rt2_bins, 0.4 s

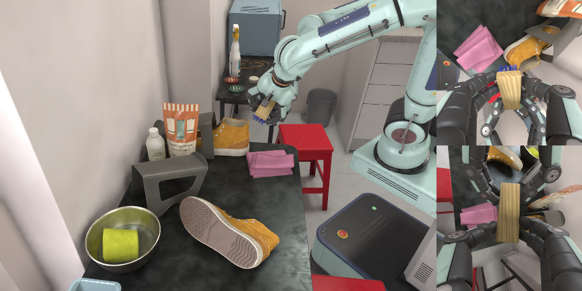R 433 449 226, 1 62 -78, 81 46 37, 37, tips 0 -33 176, 15 26 178, -15 27 178. L 392 516 224, 47 -15 -87, 82 44 36, 41, tips 0 33 176, 15 -31 179, -15 -30 179. Camera -258 1203 771, 64 -49 -59, -61 -79 0

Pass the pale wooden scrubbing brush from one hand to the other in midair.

0 128 128 128 128 128 128 218 128 128 128 128 128 128 128 128 128 128 128 128 128 128 128 159 128 137 128 128 119 128 128 119 128
